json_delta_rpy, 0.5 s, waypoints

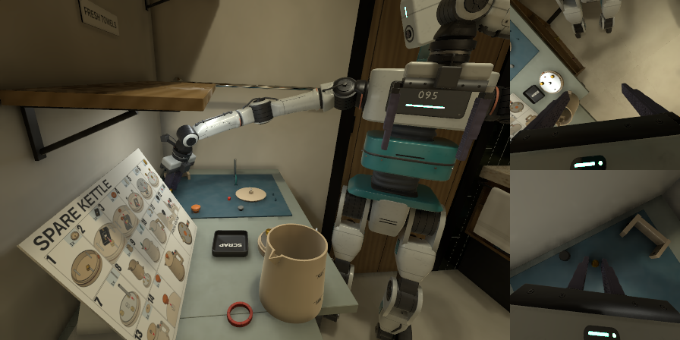R 344 -825 827, -5 -43 -90, -99 11 0, 30. L 439 -37 1137, 0 0 -100, 0 100 0, 128. Base. Camera 1043 -163 1261, -86 -36 -35, -40 91 5

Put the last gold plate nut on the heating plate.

{"right": {"position": {"x": -0.6, "y": -0.3, "z": -1.7}, "rotation": {"roll": -0.1, "pitch": 0.0, "yaw": 0.0}, "grip": 0.00}, "left": {"position": {"x": 0.1, "y": 0.1, "z": 0.0}}}
